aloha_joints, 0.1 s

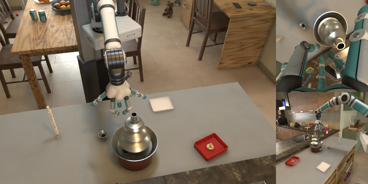R joints 20 46 65 1 68 1, 703 -227 327, 3 1 -100, 93 -36 3, 32, tips 0 -23 147, 113 -37 129, 15 21 147, -14 19 147, -112 -37 129. Torso joints 839. Base. Camera 1384 -542 1096, -64 38 -67, 51 86 0
[0.347, 0.798, 1.128, 0.018, 1.187, 0.014, 0.20, 0.000, -0.023, 0.147, 0.113, -0.037, 0.129, 0.015, 0.021, 0.147, -0.014, 0.019, 0.147, -0.112, -0.037, 0.129, 0.839, 0.000, 0.000, 0.000]

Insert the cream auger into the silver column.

[0.418, 0.739, 1.252, 0.017, 1.123, 0.047, 0.18, 0.000, -0.023, 0.146, 0.112, -0.037, 0.129, 0.013, 0.019, 0.147, -0.013, 0.018, 0.147, -0.112, -0.037, 0.130, 0.839, 0.000, 0.000, 0.000]
